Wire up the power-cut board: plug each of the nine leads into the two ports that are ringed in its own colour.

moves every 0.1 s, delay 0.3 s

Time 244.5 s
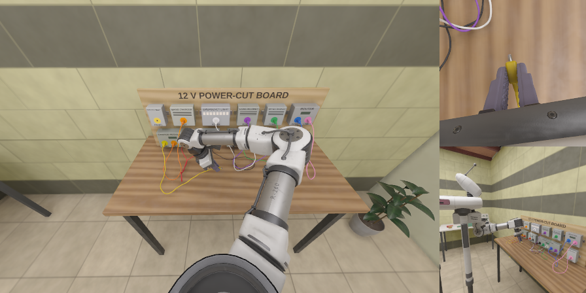C541 R495636365549586512524500403013e544561321

R456473502501480499500e476486506
R456473503501480500500e476487505
R456473503501481500500e476487504
R455473504500481500500
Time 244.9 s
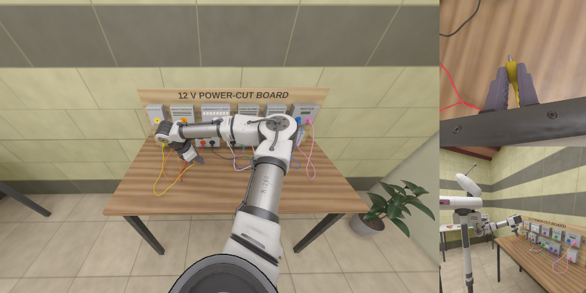C541 R477624366544586526551500414013e534555324

R455474506500480500500
R455477509501480500500
R456480514501480500500e474493503
R457485521501480499500
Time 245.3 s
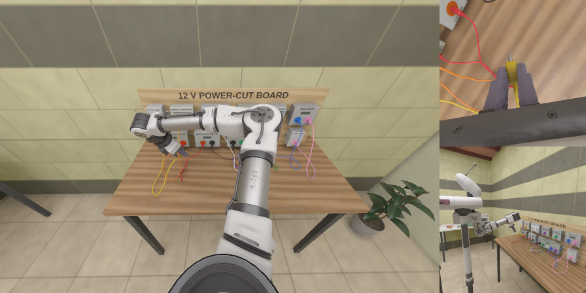C541 R458613368535586538573500432013e524551326

R458490527501480500500
R461497533501480500500
R465500537501480500500e479509505
R467503539502480500500e480510505
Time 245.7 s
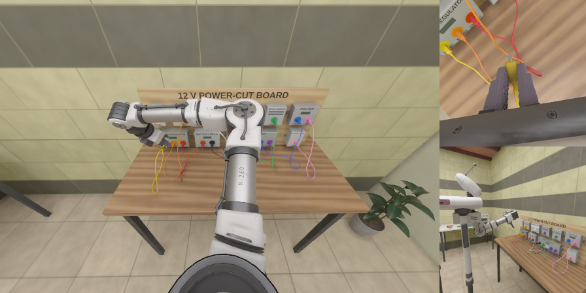C541 R440605375524585547590499455013e513550328

R468503541502481501500e479513505
R470504545501483501500e476516505
R473505547501485500500e472517504
R481503543501490500500e473515502
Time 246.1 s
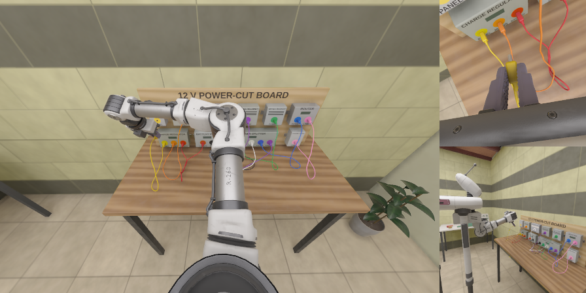C541 R425605390510585552598499483013e503555330

R490503536501495500500e477511500
R497501526e483509500
R500501516e490506500
R501501507
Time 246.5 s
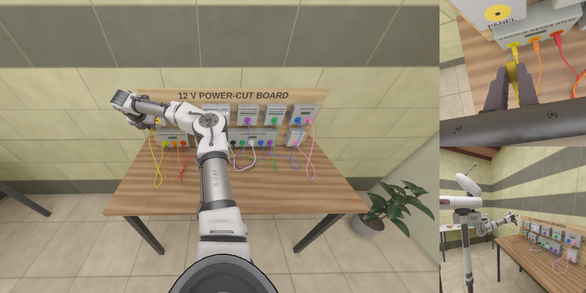C541 R415606407500584554600500501013e492561331

hold
hold
hold
hold
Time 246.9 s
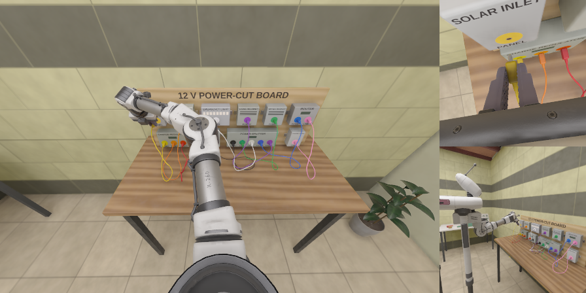C541 R414606413500584554600500501013e489562331

hold
hold
hold
hold
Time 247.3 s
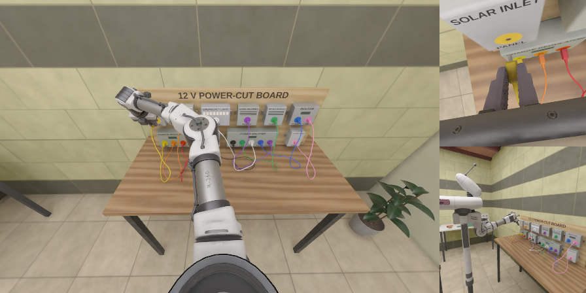C541 R414606413500584554600500501013e489562331

hold
R501500504
R502500507
R502501508499499501500
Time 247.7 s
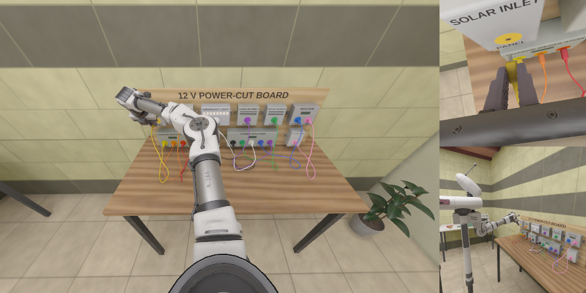C541 R414606413500584554600500501013e489562331

R501501507
R501500508
R500500508
R500500508
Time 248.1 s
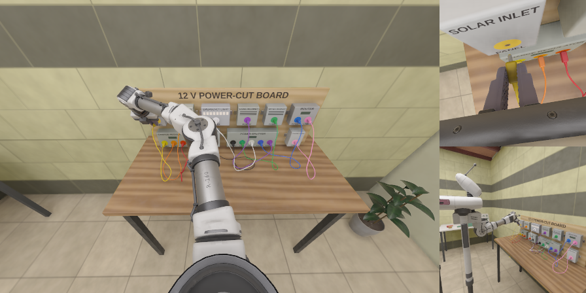C541 R415607416499585553600500502013e488563331

R500500508
R500499509
R501500510
R501500510
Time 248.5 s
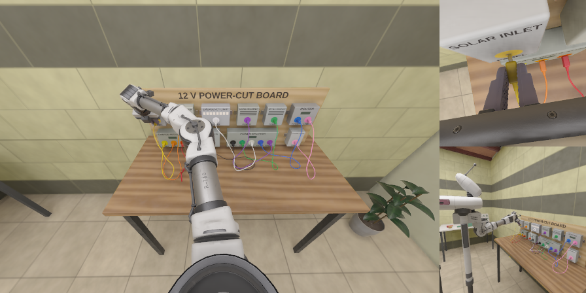C541 R415607419498585553600501502013e485564330

R501500508
hold
R501500507
hold
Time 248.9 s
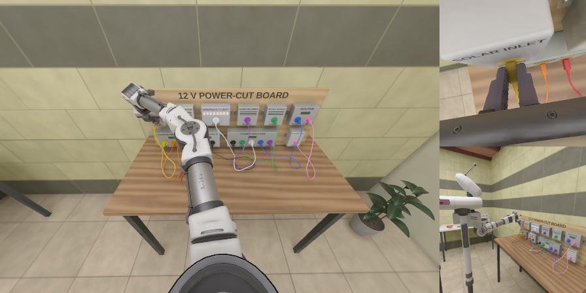C541 R415607421498586552600500502013e482565330

hold
R501500504
R501500502503500500514
R500500501
hold
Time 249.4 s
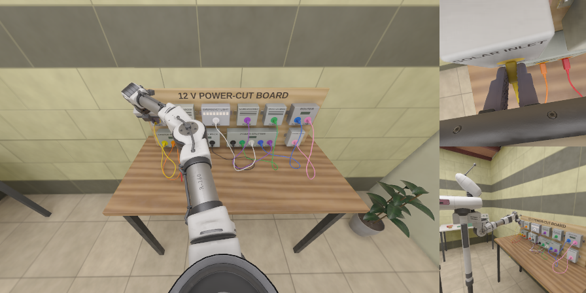C541 R415607421499586552600500502013e482565330

hold
hold
hold
R501499499
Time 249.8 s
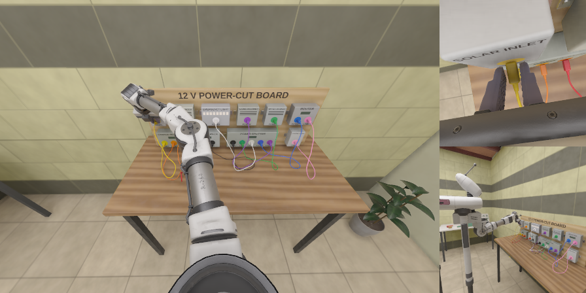C541 R415607421499585553600500502027e483565330

R500494494
R500488487
R500481477e518482499
R500476468e522477498
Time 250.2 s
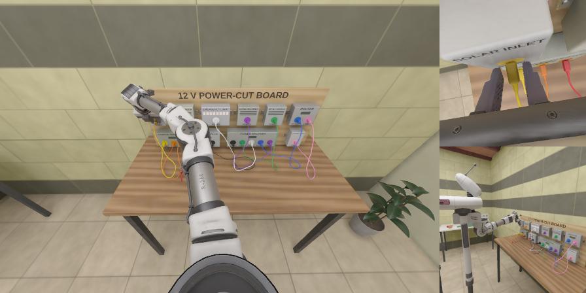C541 R415606420499584554600500502027e484564330

R500476460e524477497
R500478456e523481497
R500480454e521480495
R500481455499500500500e518488497
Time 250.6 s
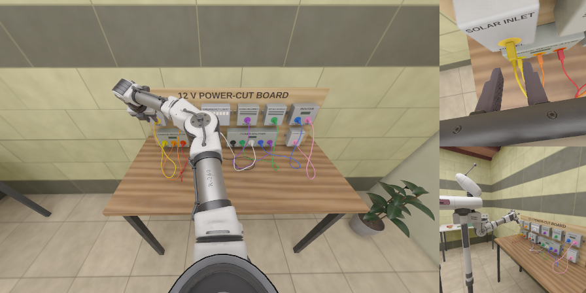C541 R415597408499584554600500502027e493556330

R500483461e513496499
R500487469
R500491479
R500494487
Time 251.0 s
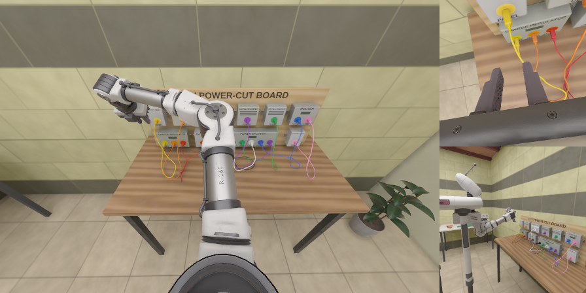C541 R415589390498584554600500502027e501551329

hold
R500500499
hold
hold
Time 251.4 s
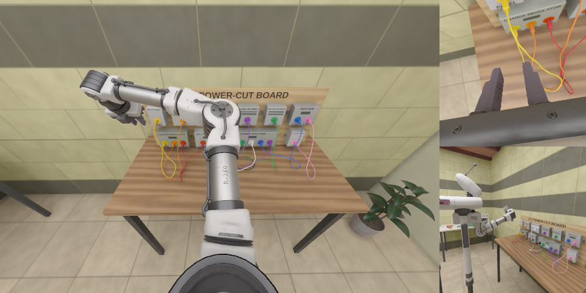C541 R415586384499584554600500502027e502550328

hold
hold
R500500500
hold
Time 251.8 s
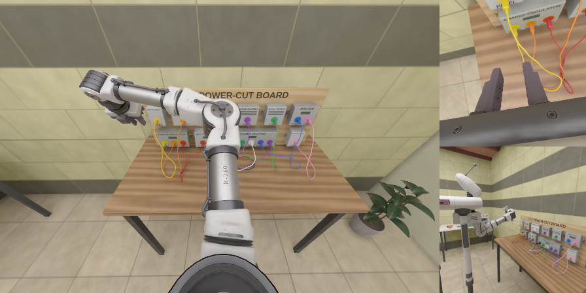C541 R415586384499585553600500502027e502550328

hold
hold
hold
hold
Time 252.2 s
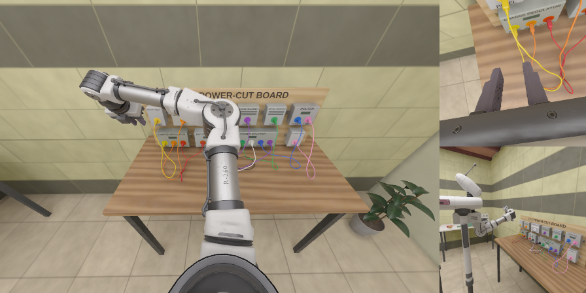C541 R415586384499585553600500502027e502550328

done
